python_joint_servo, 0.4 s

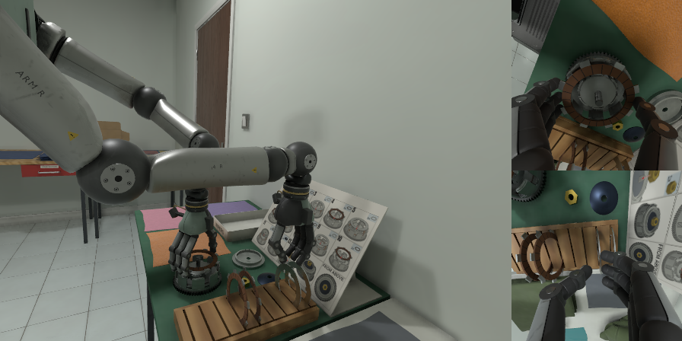R joints 33 -2 -3 64 1 -97 2, 649 -198 145, -1 0 -100, 100 1 -1, 13, tips 0 -16 145, 23 15 147, 0 15 147, -23 14 147. L joints 65 5 -101 71 -68 -22 5, 479 -9 70, 3 1 -100, 86 50 4, 105, tips 0 65 145, 23 -60 146, 0 -58 147, -23 -60 147. Torso joints 925. Base. Camera 296 -658 458, 46 86 -19, 89 -46 7
right.servo_j([0.578, -0.037, -0.057, 1.117, 0.024, -1.697, 0.040])
right.gripper.move(0.013)
right.move_thumb(0.000, -0.016, 0.145)
right.move_index(0.023, 0.015, 0.147)
right.move_middle(0.000, 0.015, 0.147)
right.move_ring(-0.023, 0.014, 0.147)
left.servo_j([1.126, 0.095, -1.767, 1.243, -1.195, -0.384, 0.082])
left.gripper.move(0.105)
left.move_thumb(0.000, 0.065, 0.145)
left.move_index(0.023, -0.060, 0.146)
left.move_middle(0.000, -0.058, 0.147)
left.move_ring(-0.023, -0.060, 0.147)
torso.move(0.925)
base.move(0.000, 0.000, 0.000)

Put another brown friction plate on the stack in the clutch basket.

right.move_thumb(0.000, -0.015, 0.145)
right.move_index(0.023, 0.014, 0.147)
right.move_ring(-0.023, 0.015, 0.147)
left.servo_j([1.119, 0.096, -1.778, 1.245, -1.175, -0.401, 0.073])
left.gripper.move(0.090)
left.move_thumb(0.000, 0.060, 0.146)
left.move_index(0.023, -0.056, 0.147)
left.move_middle(0.000, -0.057, 0.147)
left.move_ring(-0.023, -0.056, 0.147)
